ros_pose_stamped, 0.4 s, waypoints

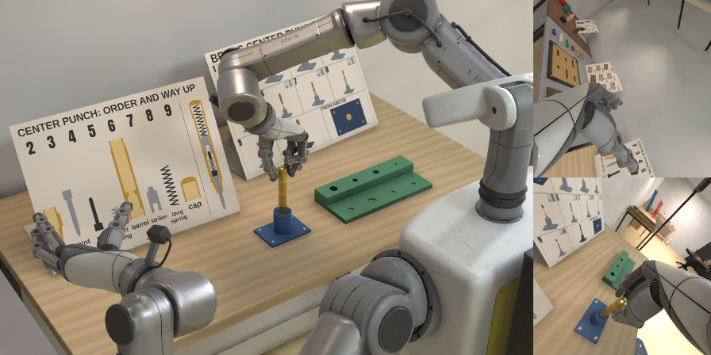R 590 -10 151, 0 1 -100, -1 -100 -1, 22, tips 15 31 135, 26 70 135, 7 69 135, -11 44 71. L 398 493 362, 91 -40 8, -41 -90 13, 104, tips 9 10 133, 25 -112 135, 6 -113 135, -11 -113 131. Base. Camera -581 886 1072, 68 -50 -54, -60 -80 -1
right_pose: {position: {x: 0.5904, y: -0.0105, z: 0.1512}, orientation: {x: -1.000, y: 0.004, z: 0.002, w: 0.003}}
right_gripper: {position: 0.0221}
right_thumb: {thumb_x: 0.0153, thumb_y: 0.0311, thumb_z: 0.1346}
right_index: {index_x: 0.0257, index_y: 0.0696, index_z: 0.1352}
right_middle: {middle_x: 0.0069, middle_y: 0.0693, middle_z: 0.1352}
right_ring: {ring_x: -0.0108, ring_y: 0.0438, ring_z: 0.0711}
left_pose: {position: {x: 0.3980, y: 0.4934, z: 0.3619}, orientation: {x: 0.673, y: -0.097, z: 0.707, w: 0.195}}
left_gripper: {position: 0.1037}
left_thumb: {thumb_x: 0.0088, thumb_y: 0.0099, thumb_z: 0.1331}
left_index: {index_x: 0.0249, index_y: -0.1125, index_z: 0.1348}
left_middle: {middle_x: 0.0065, middle_y: -0.1125, middle_z: 0.1353}
left_ring: {ring_x: -0.0114, ring_y: -0.1133, ring_z: 0.1313}
base: {forward: 0.0000, left: 0.0000, turn_left: 0.000}

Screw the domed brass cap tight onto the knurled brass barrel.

right_pose: {position: {x: 0.5892, y: -0.0111, z: 0.1515}, orientation: {x: -0.898, y: -0.440, z: 0.002, w: 0.000}}
right_thumb: {thumb_x: 0.0155, thumb_y: 0.0311, thumb_z: 0.1345}
right_index: {index_x: 0.0257, index_y: 0.0698, index_z: 0.1352}
right_middle: {middle_x: 0.0069, middle_y: 0.0691, middle_z: 0.1352}
right_ring: {ring_x: -0.0108, ring_y: 0.0438, ring_z: 0.0704}
left_pose: {position: {x: 0.3983, y: 0.4930, z: 0.3619}, orientation: {x: 0.673, y: -0.098, z: 0.707, w: 0.195}}
base: {forward: 0.0000, left: 0.0001, turn_left: 0.000}
